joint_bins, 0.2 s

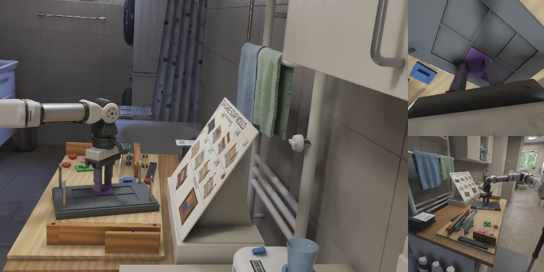R joints 76 97 -91 116 -84 86 -109, 661 -134 55, 0 0 -100, -52 -86 0, 37. Torso joints 617. Camera 760 -1424 552, 14 96 -25, 99 -13 7

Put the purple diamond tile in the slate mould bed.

128 128 128 128 128 128 128 90 128
